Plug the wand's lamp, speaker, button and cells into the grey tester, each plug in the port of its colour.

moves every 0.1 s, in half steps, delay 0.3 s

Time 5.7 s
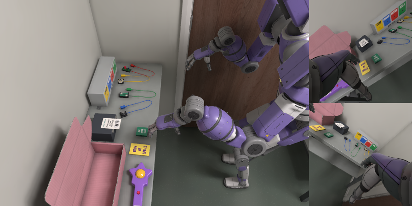C550 R554702488500600500400500509096t515488623i521606624m504606625r487607622e626707505 L507707392500600500600500491096t515512623i521394624m504394625r487393622e592697373

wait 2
Ri501500500r500489501
Ri502500500m501500500r500458494
Rm502500500r502436467
Rm502500500r503447447
Ri501500500r502475456
Rr501495477
Rr500499493
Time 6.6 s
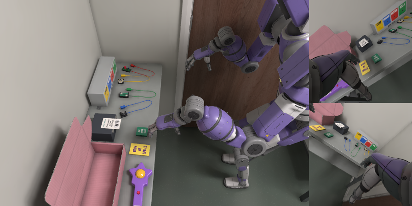C550 R554702488500600500400500509096t515488623i523605624m505606625r488552605e626707505 L507707392500600500600500491096t515512623i521394624m504394625r487393622e592697373

Ri500498501r500500494
R496496502500504500500t500506501i500491501m500494500r500501496 L500486500
R489490507499510502500t500511501i500486501m500488500e482496508 L500462500
R481484512499518502500t500511501i500488500m500488500e471492518 L500436500
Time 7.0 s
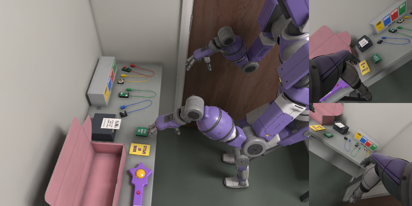C550 R554702488500600500400500509096t515488623i524605624m506606625r490539568e626707505 L507707392500600500600500491096t515512623i521394624m504394625r487393622e592697373

R476480518499526502500t500512500i500490499m500488500e463490513 L500416500
R474476522498528503500t500513500i500489500m500488500e460492489 L500404500
R471474523498530503500t500513500i500488500m500488500e463502433 L498398499
R474474522498530503500t500513500i500487500m500488500e467502393 L500400500
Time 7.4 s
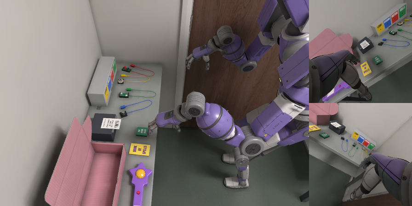C550 R551699490499600500402499519079t515499624i523591625m506595625r490540566e620706507 L507697392500600500600500491096t515512623i521394624m504394625r487393622e586693373

R476476521498530503500t500512500i500488500m500488500e466494398 L500396500
R481478521499530502500t500510500i500488500m500488500e465488429 L500398500e446426469
R481478521499528502500t500509500i500489500m500488500e464484447 L499400502e457406430
R484478516499524502500t500509500i500495500m500490500e471484463 L501416498e473408427
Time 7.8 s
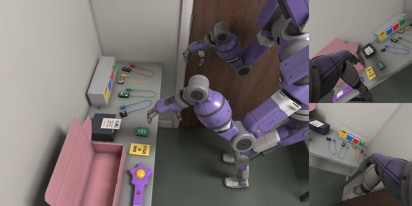C550 R545693495496600498410497543046t515516624i523575625m506578625r490540566e612705490 L507673391500600500600500491096t515512623i521394624m504394625r487393622e573683373

R488482514499520502500t500509500i500496500m500495500e475486474 L501430498e481422448
R492490509502514501500t500503500m500496500e486492485 L500456500e489452471
R497496505502506501500t500501500i500499500m500499500
Rt501509498i499494499m500494498r500500499
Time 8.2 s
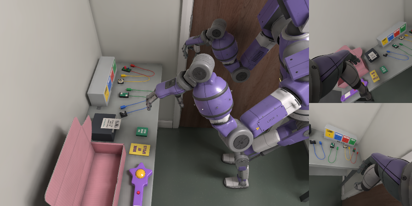C550 R542689499495600497418497557026t515525624i524565625m506566626r490540566e606702481 L507656392500600499600500491096t515512623i521394624m504394625r487393622e566664361

Rt500502500i501500500m500499500r501500500
Ri500501500m500501500r501500500 L500500500
Rm500502501r500500501 B503502501
Ri500501500r499500500 B510506505
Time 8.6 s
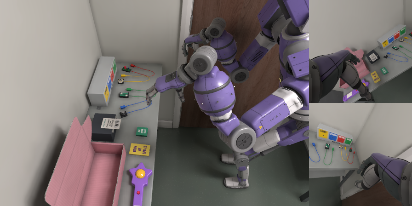C550 R541688500494600498421497561014t516533624i523561625m506562624r490540566e605702481 L507652392500600500600500491096t515512623i521394624m504394625r487393622e566662359

B520513510
B530520514
R493502496 B538525518
B546530521
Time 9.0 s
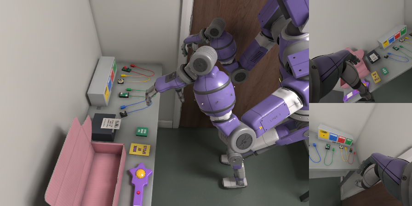C550 R536688497494600498420496560019t515530624i524564625m506564625r490540566e600702478 L504651388500600500600500492096t515512623i521394624m504394625r487393622e563662356

B551533524
B553535525
B554536526
B553535526
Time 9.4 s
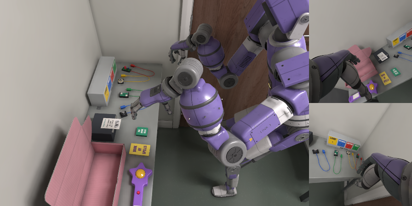C550 R517688481494600497417496555019t515530624i524564625m506564625r490540566e578702464 L490651371500600500600500497096t515512623i521394624m504394625r487393622e548662340

B550533524
B547531522
B541527520
B533521516
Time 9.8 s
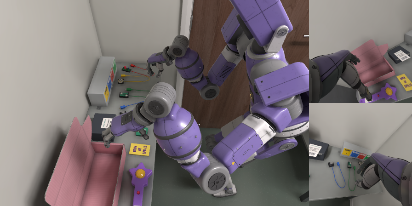C550 R486688454495600497412497548019t515530624i524564625m506564625r490540566e552702445 L469652342500600500600500506096t515512623i521394624m504394625r487393622e532662319

B524516512
L504496505 B514509507
hold
hold
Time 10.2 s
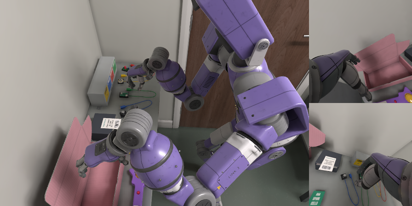C550 R469688437495600497410497544019t515530624i524564625m506564625r490540566e536702432 L458652324500600500599500511096t515512623i521394624m504394625r487393622e523662305

R499504522499510502500e498504520 B500500500
R491512543499518502500e499508543
R483522566497524501500e498510564
R481526586496530502500e502508561
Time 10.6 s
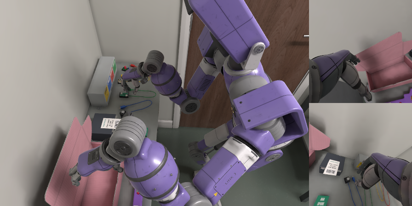C550 R469688437494600497410496544019t515530624i524564625m506564625r490540566e535702432 L458652324500600500599500511096t515512623i521394624m504394625r487393622e522662304

R480528595496532502500
R481526593498530503500
R480528592498530503500
R479528594498530503500
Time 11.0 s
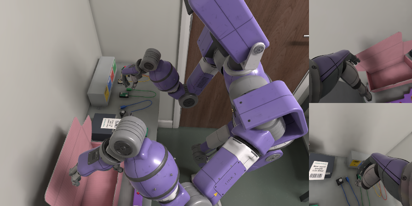C550 R465693452492600496421497561019t515530624i524564625m506564625r490540566e535704443 L458652323500600500599500512096t515512623i521394624m504394625r487393622e522662303

R481526593499530502500
R480528595499530502500
R480528592498530503500e490494533
R480530592498532503500e496492560
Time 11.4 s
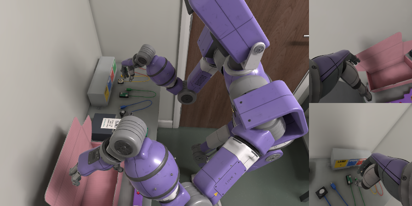C550 R460699473490599495436497577019t515530624i524564625m506564625r490540566e534703449 L458652323500600500599500512096t515512623i521394624m504394625r487393622e522662303

R480532592498532503500e500488576
R481536593498530503500e497488563
R483540587498530503500e488488532
R482546584498530503500
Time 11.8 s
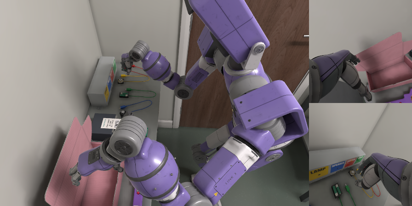C550 R455706495487599496459498591019t515530624i524564625m506564625r490540566e533701461 L458652323500600500599500512096t515512623i521394624m504394625r487393622e522662303

R481558577498530503500
R486568565499530502500
R491564541499528502500
R496554516501522503500
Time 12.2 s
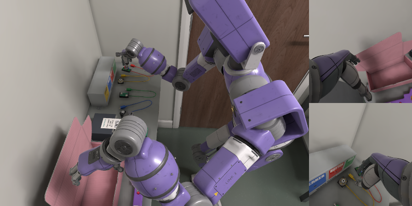C550 R452715512484599497477499597019t515530624i524564625m506564625r490540566e530699466 L458652323500600500599500512096t515512623i521394624m504394625r487393622e522662303

R499530502501512503500
R500510500
hold
hold
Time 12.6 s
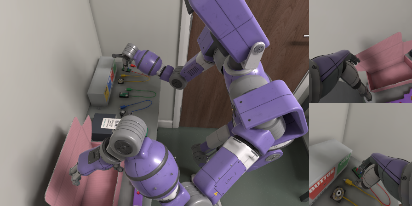C550 R450728519483599499495500600019t515530624i524564625m506564625r490540566e527698465 L458652323500600500599500512096t515512623i521394624m504394625r487393622e522662303

R494518494500502500500
R489538491
R486550492500502500500
R489548496500502500500
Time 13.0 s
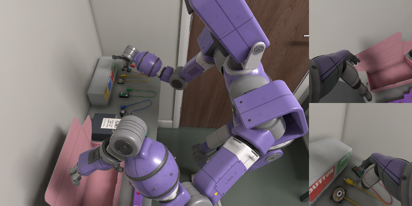C550 R449731519482598499497501600019t515530624i524564625m506564625r490540566e527698465 L458652323500600500599500512096t515512623i521394624m504394625r487393622e522662303

R493534496500502500500
R497520498
hold
R502502501
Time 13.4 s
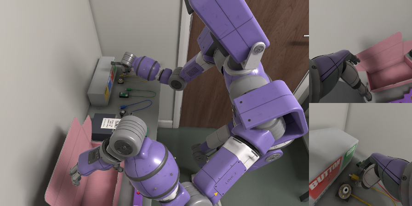C550 R447739518483598499498501600019t515530624i524564625m506564625r490540566e526697464 L458652323500600500599500512096t515512623i521394624m504394625r487393622e522662303

hold
R500502500m501501500
Rt500503500i500498500m500498500
Rt500505500i500495500m500496500
Rt500505500
Rt500505500i500495500m500496500
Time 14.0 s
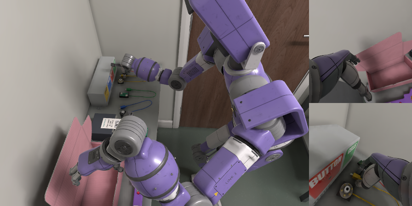C550 R447740518483598499498500600017t515531624i524563625m506563625r490540566e526697464 L458652323500600500599500512096t515512623i521394624m504394625r487393622e522662303

Rt500501500i500499500m500496500
Rt500499500m500496501
Rm500496500
Rt501507498i499496499m500500499
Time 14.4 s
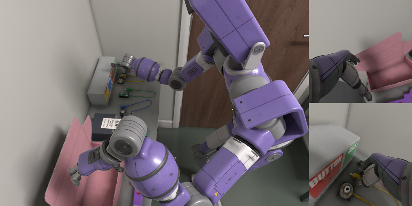C550 R447740518482598499498500600010t515534625i524560626m506558625r490540566e526697464 L458652323500600500599500512096t515512623i521394624m504394625r487393622e522662303

Rt501516495i499493498m500497498r500501498
Rt502523492i498490496m500495496r500500497
R500498500i498489496m499493496
R500484500r500500497
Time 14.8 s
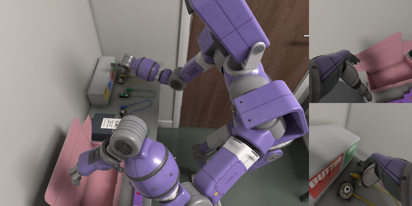C550 R447740518483598499498500600008t515535624i524559626m506557625r490540566e526697464 L458652323500600500599500512096t515512623i521394624m504394625r487393622e522662303

R500466496r500500497
R500448477500502500500
R501440454500504500500r500501497e498502492
R500456428500506500500e505504491
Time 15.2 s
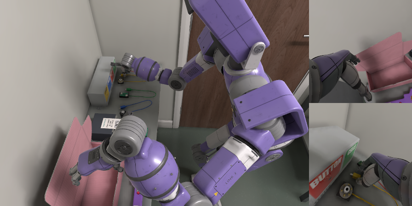C550 R447736518482598499498500600007t515536624i524559625m505557624r490541562e526697463 L458652323500600500599500512096t515512623i521394624m504394625r487393622e522662303

R500484412501508498500e508506493
R498498402499508497500r500501497e507506492
R500502403498508499500e501506478
R500500403498508499500e497504457
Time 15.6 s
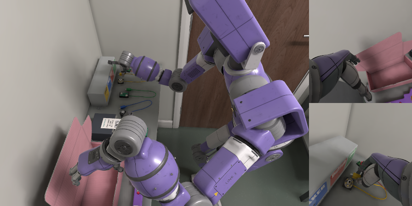C550 R447727503483598501503500600007t514536624i524559625m505557624r490541559e527698461 L458652323500600500599500512096t515512623i521394624m504394625r487393622e522662303

R499500401498506499500e493502448
R497500401500506500500
R496500406501508498500
R490500432499508497500
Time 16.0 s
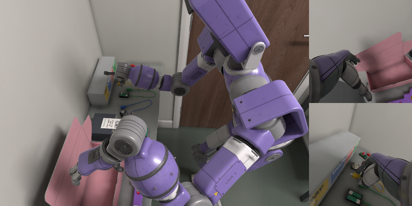C550 R447727482483599501508500600007t514536624i524559625m505557624r490542556e527699453 L458652323500600500599500512096t515512623i521394624m504394625r487393622e522662303

R484500456
R487500479500502500500
hold
hold
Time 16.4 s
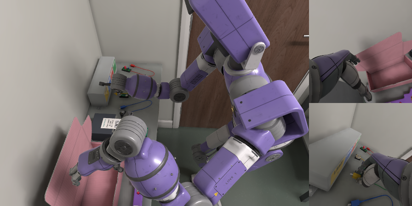C550 R445727467484599502513500599007t514536624i524559625m505557624r490542556e523698444 L458652323500600500599500512096t515512623i521394624m504394625r487393622e522662303

hold
R484502500499502502500
R468502500499504502500
R468500500
R475500500500502500500
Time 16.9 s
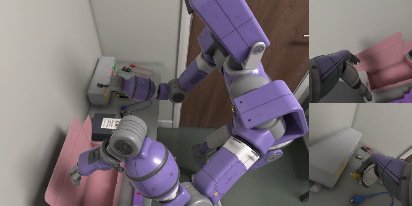C550 R443728466484599502514500599007t514536624i524559625m505557624r490542556e522697443 L458652323500600500599500512096t515512623i521394624m504394625r487393622e522662303

R481500501
R483500502
R486500501
R487498499
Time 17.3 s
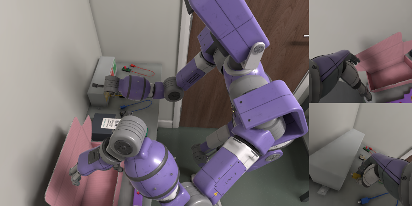C550 R437728466483599502516500599007t514536624i524559625m505557624r490542556e516693442 L458652323500600500599500512096t515512623i521394624m504394625r487393622e522662303

R485496498
R483496497
R481496496
R481498496
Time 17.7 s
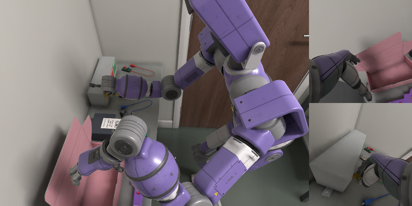C550 R435728466484599502516500599007t514536624i524559625m505557624r490542556e514691442 L458652323500600500599500512096t515512623i521394624m504394625r487393622e522662303

R483496497
R488496498
R494498499
R500498500
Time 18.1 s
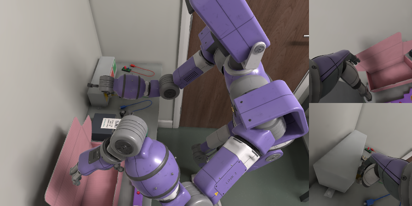C550 R434728466485599503517500599007t513537624i524560626m505558624r490542556e512689442 L458652323500600500599500512096t515512623i521394624m504394625r487393622e522662303

R500500500
hold
hold
R498500499t504517494i498490497m500493497r500501500
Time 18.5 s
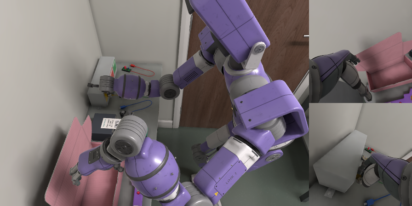C550 R434728466484599502516500599007t513537624i524560626m505558624r490542556e513690442 L458652323500600500599500512096t515512623i521394624m504394625r487393622e522662303

R500500500t503507497i499496498m501498499r500499504
R503496499t502497500i500502500m501504501r500499505
R507492500t501493501i500504500m501506501r501497508
R512484500500496500500t501493501i500504500m500506501r500499507
R520482498500490500500
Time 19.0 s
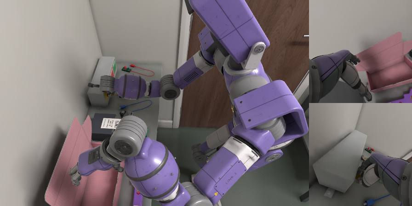C550 R434727466483599502516500599010t515535624i524561626m506560625r490541560e513690442 L458652323500600500599500512096t515512623i521394624m504394625r487393622e522662303

R534486492500480500500t500498500i500501500m500501500
R547492486500470500500
R553502480500464500500e570546519
R551510479500464500500e572540523
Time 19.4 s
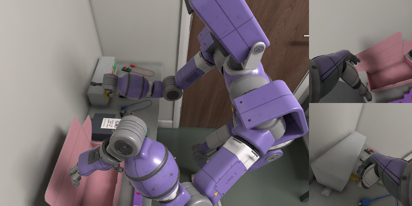C550 R439724465483599501508500600020t515529625i524564626m506564625r490540566e519694443 L458652323500600500599500512096t515512623i521394624m504394625r487393622e522662303

R550514478500464500500
R550514478500464500500
R542512483500468500500
R530508487500472500500e543512534
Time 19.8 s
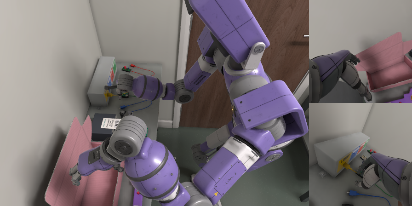C550 R450725460483598497481500598020t515529625i524564626m506564625r490541566e534703447 L458652323500600500599500512096t515512623i521394624m504394625r487393622e522662303

R516504493500484500500e523506529
R505502499
hold
hold
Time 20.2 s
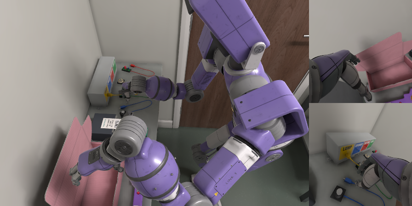C550 R457727457484598494462500592020t515529625i524564626m506564625r490541566e544707453 L458652323500600500599500512096t515512623i521394624m504394625r487393622e522662303

R490518497e494496510
R481538494e489494524
R479550493e487492532
R483550493e487492534
R489538496e490494529
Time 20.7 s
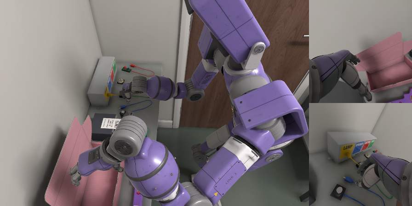C550 R456730457484598494462500593020t515529625i524564626m506564625r490541566e543706455 L458652323500600500599500512096t515512623i521394624m504394625r487393622e522662303

R497524498498498499500e496496519
Re500498509
R500502500
hold
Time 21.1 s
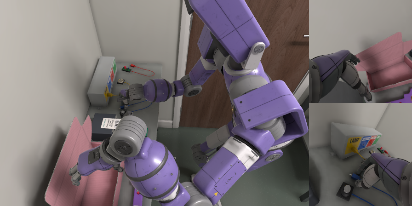C550 R453739456484598494462500593020t515529625i524564626m506564625r490541566e541705461 L458652323500600500599500512096t515512623i521394624m504394625r487393622e522662303

hold
Rt500506500i500494500m500496500
hold
Rt500506500i500494500m500496501
Ri500496500m500496501
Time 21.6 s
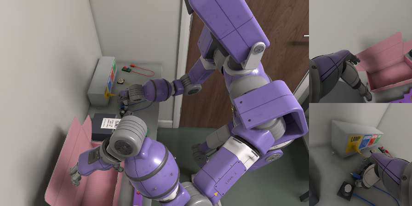C550 R453740456484599493462500592018t515530625i524563626m506563625r490541566e541704461 L458652323500600500599500512096t515512623i521394624m504394625r487393622e522662303

Rt500500499i500499499m500496500
Rm500495500
Rm500494500
Rt501509498i499494499m500498499r500500499
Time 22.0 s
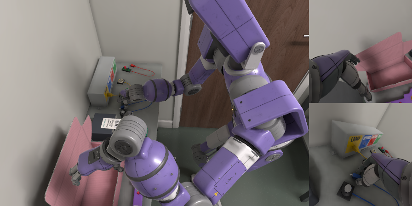C550 R453740456484598493462500592010t514534625i524559626m506558626r490541566e541704461 L458652323500600500599500512096t515512623i521394624m504394625r487393622e522662303

Rt502518495i498491498m499496497r500500497
Rt502524492i498489497m499494496
R500492500t502522492i498489496m499493496r500500497
R499474502m500492496r500500497
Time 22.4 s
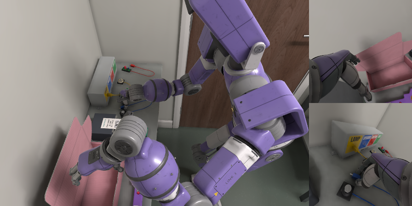C550 R453740455484599493462500592007t515535624i524558626m506556625r490541564e540704461 L458652323500600500599500512096t515512623i521394624m504394625r487393622e522662303

R498448508500510500500
R497424521500524500500r500500497
R492426546500534500500
R487458575501538498500i498488496r500501497e461480512
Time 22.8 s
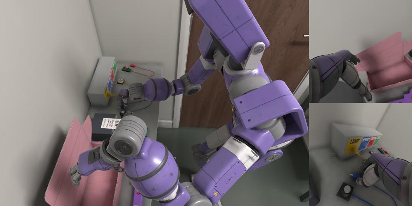C550 R452732457484598494467501594007t514536624i524558626m507556625r490541561e539704461 L458652323500600500599500512096t515512623i521394624m504394625r487393622e522662303

R483486598501540498500
R481500606501540498500
R481512586501534498500r500501498
R478522554501530498500
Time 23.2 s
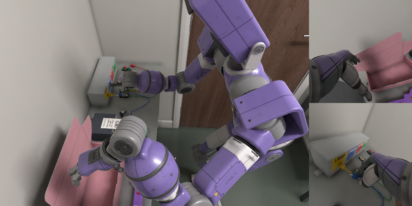C550 R450724471483599498491501600006t514535624i525558626m507556625r490541558e531700462 L458652323500600500599500512096t515512623i521394624m504394625r487393622e522662303

R482522524500520500500
R492510507502510501500
hold
hold
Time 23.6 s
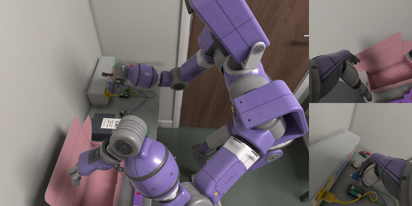C550 R446728484484599501512501599006t514535624i525557626m507556625r490542556e524696463 L458652323500600500599500512096t515512623i521394624m504394625r487393622e522662303

hold
R483500502499512495500
R467498502499524490500
R465498501500518493500
